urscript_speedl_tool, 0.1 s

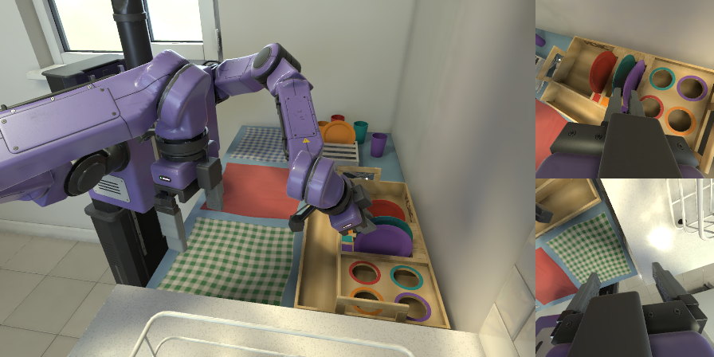R -117 338 410, 0 100 0, -40 0 -92, 94. L 189 446 528, 60 73 33, 9 35 -93, 16. Base. Camera 1405, -1 54 84, 100 2 0

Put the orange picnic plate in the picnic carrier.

speedl(in_tool([0.000, 0.000, 0.000, 0.00, 0.00, 0.00]), a=5) # right
rq_move(0) # right
speedl(in_tool([0.029, -0.145, -0.008, 0.00, 0.00, 0.00]), a=5) # left
rq_move(213) # left
set_base([0.000, 0.000, 0.00])
